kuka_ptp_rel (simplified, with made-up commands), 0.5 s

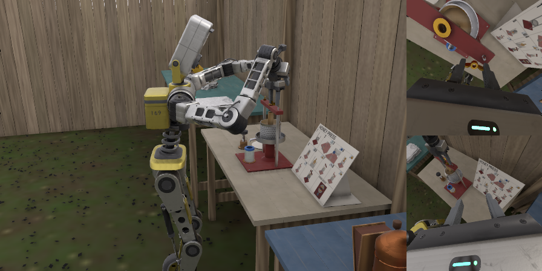R joints 88 48 -36 93 -78 95 -9, 477 -188 584, 38 65 -66, 87 -50 0, 52. L joints 104 38 -92 74 -81 99 69, 529 236 383, 0 -1 -100, 54 -84 0, 39. Torso joints 472. Base. Camera 152 -1862 946, 0 94 -33, 100 -1 -3

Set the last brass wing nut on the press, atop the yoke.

L: PTP_REL {A1 -0.54, A2 -3.91, A3 -0.08, A4 -6.05, A5 -0.58, A6 -0.57, A7 -0.52}
L: GRIP(29.0)
